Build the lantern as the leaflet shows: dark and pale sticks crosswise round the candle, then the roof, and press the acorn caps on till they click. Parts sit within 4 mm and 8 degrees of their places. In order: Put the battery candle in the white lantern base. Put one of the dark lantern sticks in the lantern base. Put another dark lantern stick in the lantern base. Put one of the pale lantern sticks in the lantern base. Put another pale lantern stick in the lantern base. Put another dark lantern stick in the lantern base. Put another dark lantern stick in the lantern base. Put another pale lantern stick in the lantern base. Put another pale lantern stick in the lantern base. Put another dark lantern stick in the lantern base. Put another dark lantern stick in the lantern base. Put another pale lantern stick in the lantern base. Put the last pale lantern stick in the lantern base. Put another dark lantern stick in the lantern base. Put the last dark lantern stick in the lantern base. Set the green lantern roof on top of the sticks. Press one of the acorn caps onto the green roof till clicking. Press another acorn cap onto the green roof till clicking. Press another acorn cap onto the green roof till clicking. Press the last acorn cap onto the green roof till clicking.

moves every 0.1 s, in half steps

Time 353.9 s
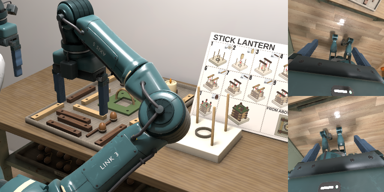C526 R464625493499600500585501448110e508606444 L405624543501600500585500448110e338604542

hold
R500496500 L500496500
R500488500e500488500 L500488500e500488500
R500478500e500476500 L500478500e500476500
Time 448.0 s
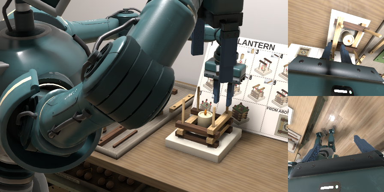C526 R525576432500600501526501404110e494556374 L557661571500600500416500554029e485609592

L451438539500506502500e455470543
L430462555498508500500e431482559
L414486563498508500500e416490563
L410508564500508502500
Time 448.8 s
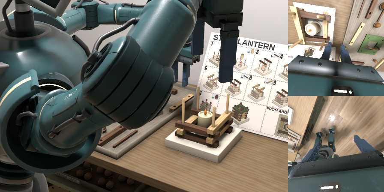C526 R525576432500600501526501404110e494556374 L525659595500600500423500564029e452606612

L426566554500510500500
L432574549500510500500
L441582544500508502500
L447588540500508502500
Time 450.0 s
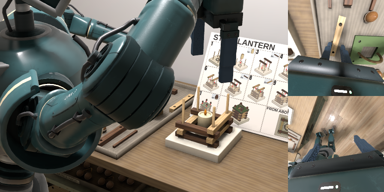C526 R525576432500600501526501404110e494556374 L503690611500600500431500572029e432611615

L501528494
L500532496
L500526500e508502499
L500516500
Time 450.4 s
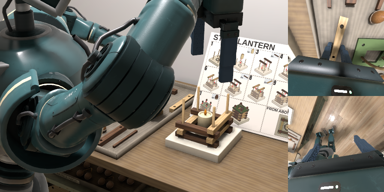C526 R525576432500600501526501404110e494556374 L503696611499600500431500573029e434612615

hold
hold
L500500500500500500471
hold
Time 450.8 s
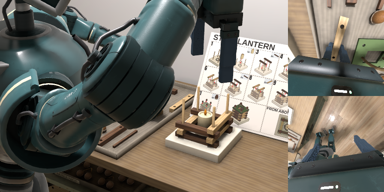C526 R525576432500600501526501404110e494556374 L504696611500600500431500573020e434612615

hold
hold
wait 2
L500476500
L502448498500498500500
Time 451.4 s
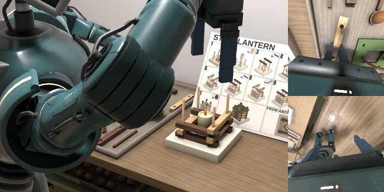C526 R525576432500600501526501404110e494556374 L504694611500600500431500573019e434612615

L507420495500494500500
L511406491500490500500
L515402488500488500500
L522402480500488500500
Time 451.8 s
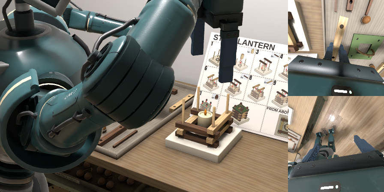C526 R525576432500600501526501404110e494556374 L505678609500600500428500569019e432607615

L531406473500488500500
L542414466500488502500
L553430456500488502500e561488495
L564448449500488500500
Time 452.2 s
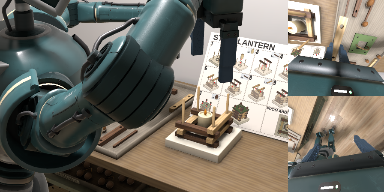C526 R525576432500600501526501404110e494556374 L514657602500600500421500561019e440605615

L573472442500488500500
L573494440500488500500
L562506449500492498500
L544510463500494498500
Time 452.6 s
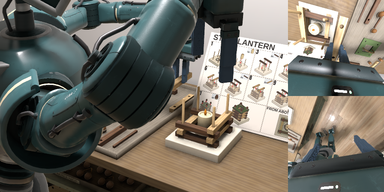C526 R525576432500600501526501404110e494556374 L529654590500600500416500555019e457605610

L522508480
hold
hold
L500500500
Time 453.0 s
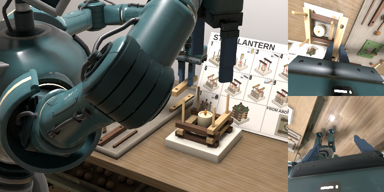C526 R525576432500600501526501404110e494556374 L532655587500600500416500554019e460606609

L502500498
L515502492
L528506483
L526508483
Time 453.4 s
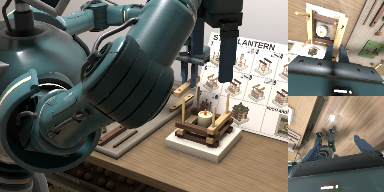C526 R525576432500600501526501404110e494556374 L535655585500600500416500554019e463607608

L515508490
L506508497
L502512498
L502516498
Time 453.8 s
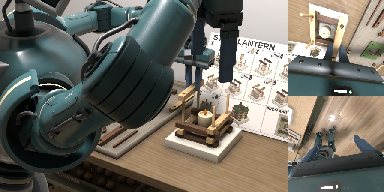C526 R525576432500600501526501404110e494556374 L537657584500600500416500554019e465607607

L500518500
L500512500
hold
hold
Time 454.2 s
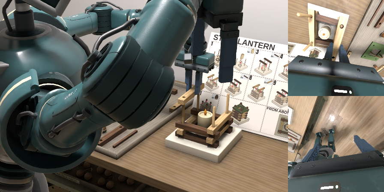C526 R525576432500600501526501404110e494556374 L537660584500600500416500554019e465608606

L500520500
L500542500
L500564500e498518498
L500572500e500520496
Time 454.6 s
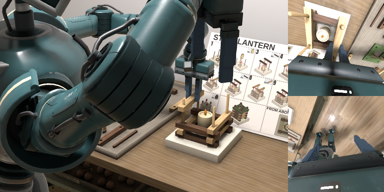C526 R525576432500600501526501404110e494556374 L537668584500600500416500554019e465611606

L498564500
L500544500
L500522502
hold
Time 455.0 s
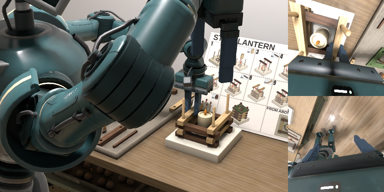C526 R525576432500600501526501404110e494556374 L537678584500600500416500554019e465615605

hold
L500502500502502500514
L500502500500502500510
L500502500500500500500
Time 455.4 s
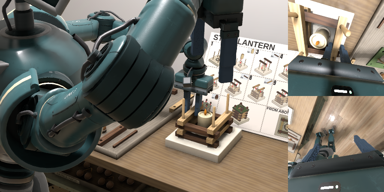C526 R525576432500600501526501404110e494556374 L537678584500600500416500554029e465615605

hold
L500484500
L500458500
L500434500
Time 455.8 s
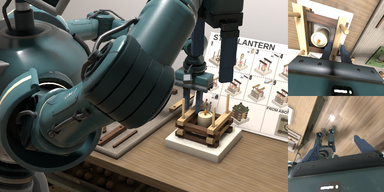C526 R525576432500600501526501404110e494556374 L537674584500600500416500554029e465613606

L500420500
L488420499
L466430498
L440462499500502500500
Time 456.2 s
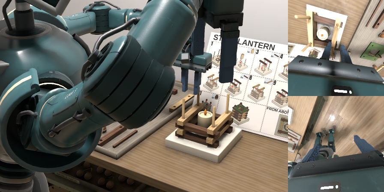C526 R525576432500600501526501404110e494556374 L533658583500600500416500554029e462608608

L416506499e430490528
L404538497
L404552495500502500500
L406558496500504502500
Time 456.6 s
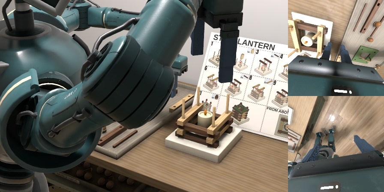C526 R525576432500600501526501404110e494556374 L514663583501600500417500555029e445607614

L408562496
L410562496498502500500
L408562496
L408560498500502500500
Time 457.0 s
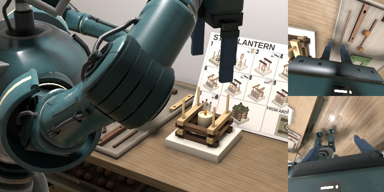C526 R525576432500600501526501404110e494556374 L495677582501600500418501557029e428607615

L408556498500504502500
L418546497
L434532497500502500500
L456516497
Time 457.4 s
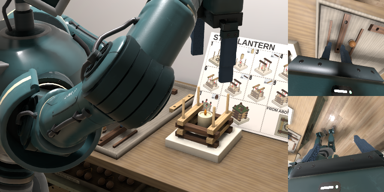C526 R525576432500600501526501404110e494556374 L477687581500600500419500558029e415604614

L480506500
hold
hold
hold
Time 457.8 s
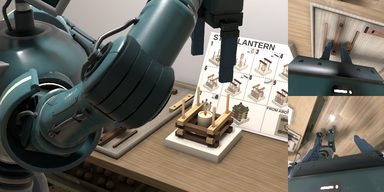C526 R525576432500600501526501404110e494556374 L475688581500600500419500558029e413603614

L500518502
L498538504
L498542502
L500534502
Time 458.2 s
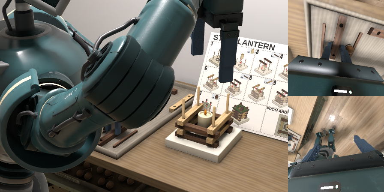C526 R525576432500600501526501404110e494556374 L474694582500600500419500558029e416605614

L500520500
hold
hold
L500500498500500500471
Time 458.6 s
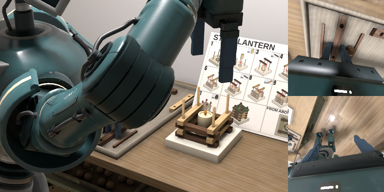C526 R525576432500600501526501404110e494556374 L474696582500600500419500558029e417606614

hold
L500500500
hold
hold
hold
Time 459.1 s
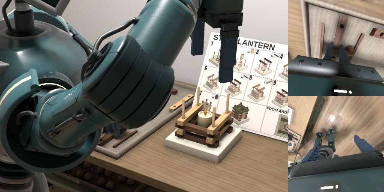C526 R525576432500600501526501404110e494556374 L474696582500600500419500558019e417606614

L502476500500498500500
L502452498500492500500
L506440497500480500500
L513438495500470500500
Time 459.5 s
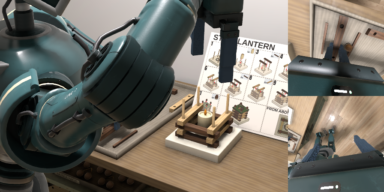C526 R525576432500600501526501404110e494556374 L475688582500600500415500552019e414603614

L519438494500466500500
L521440492500464500500
L525442491500464500500
L529442489500464500500
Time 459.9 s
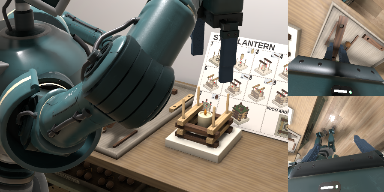C526 R525576432500600501526501404110e494556374 L479676580500600500405500531019e414602614

L533446490500464502500
L538450488500462500500
L542454485500464500500
L546458483500464500500e558504504
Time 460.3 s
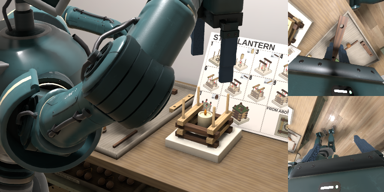C526 R525576432500600501526501404110e494556374 L487664577500600500400500501019e422604615

L550464483500464500500
L552468482500464500500
L555474480500464500500
L559476478500464500500
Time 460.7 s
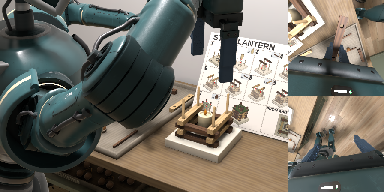C526 R525576432500600501526501404110e494556374 L498657573500600500403500474019e436605615

L561482479500464498500
L559486478500464498500
L561490479500464500500
L561494479500464500500
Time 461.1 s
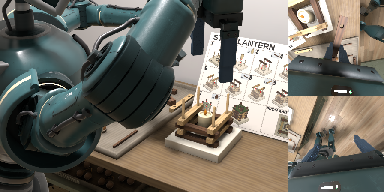C526 R525576432500600501526501404110e494556374 L509653569500600500412500452019e450607612

L561498479502464500500
L561502479502464498500
L561506479500464498500e557500474
L559506478500466498500e553496474
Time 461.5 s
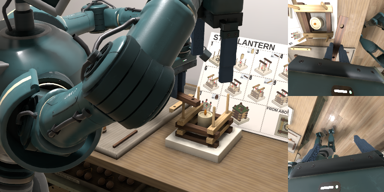C526 R525576432500600501526501404110e494556374 L524654564500600500431500428019e464607607

L555506480500468498500
L544508483500474498500
L525506491500484500500
L508502497
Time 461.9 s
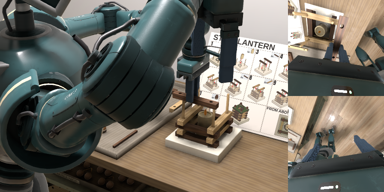C526 R525576432500600501526501404110e494556374 L534655560500600500446500416019e472608603

hold
hold
hold
L508504517
L515508530
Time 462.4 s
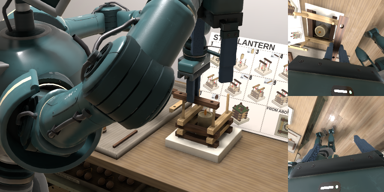C526 R525576432500600501526501404110e494556374 L535655562500600500446500416019e472608603

L513508526
L508508515
L503508506
L502512504
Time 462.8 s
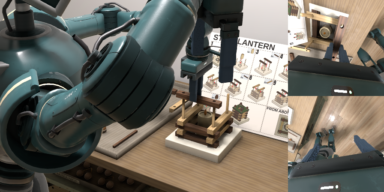C526 R525576432500600501526501404110e494556374 L537657566500600500446500416019e471609603

L500516502
L500518500
hold
hold
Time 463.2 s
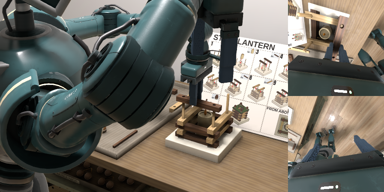C526 R525576432500600501526501404110e494556374 L537660566500600500446500416019e471610603

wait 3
L498500502
hold
hold
L498516500
L498534500
L498552502
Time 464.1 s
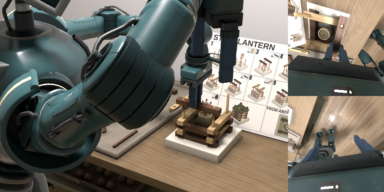C526 R525576432500600501526501404110e494556374 L537663566500600500446500416019e471611603

L498558502
L498552502
L498538502
L498520502
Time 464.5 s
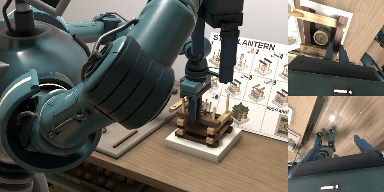C526 R525576432500600501526501404110e494556374 L537673566500600500446500416019e471616602

hold
hold
L498502502500500500514
L498502502500500500510
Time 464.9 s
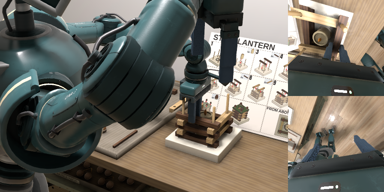C526 R525576432500600501526501404110e494556374 L536674566500600500446500416027e470616602

hold
hold
L502494500
L500472500
L500446500
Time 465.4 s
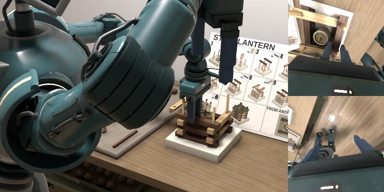C526 R525576432500600501526501404110e494556374 L536672566500600500446500416029e470615602

L498424500e504464504
L490418503500500502471
L454440517
L416470529500500500500
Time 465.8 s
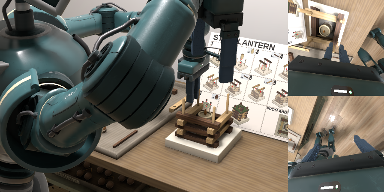C526 R526576432500600501526501404110e494556374 L532657567500600500446500416016e467609605

L397498537
L395516537
L397528537500502502500
L399532535
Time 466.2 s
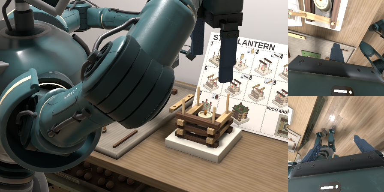C526 R525576432500600501526501404110e494556374 L510659575500600500445500416000e445608614

L399536535
L399538535500502500500
L400540533
L398542531500502502500
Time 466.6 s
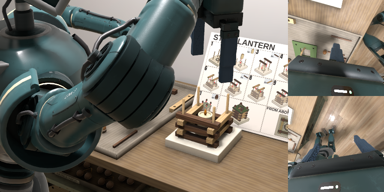C526 R525576432500600501526501404110e494556374 L489667583501600500444501417000e421604615

L402540529
L398542529
L400542527e405460467
L399542525500502500500
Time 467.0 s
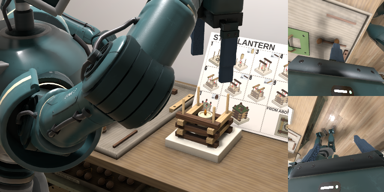C526 R525576432500600501526501404110e494556374 L467677589500600500444500417000e400595610

L397540521
L395540518500502502500
L396538514
L398532509500502500500e455456455
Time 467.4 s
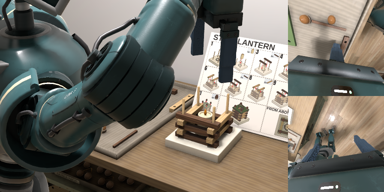C526 R525576432500600501526501404110e494556374 L445685593500600500443500418000e386585600

L415524503e460468459
L436516497
L466508498
hold
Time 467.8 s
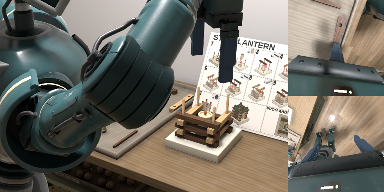C526 R525576432500600501526501404110e494556374 L431689593500600500442500418000e380579594

L500500500
hold
hold
hold
L502500500
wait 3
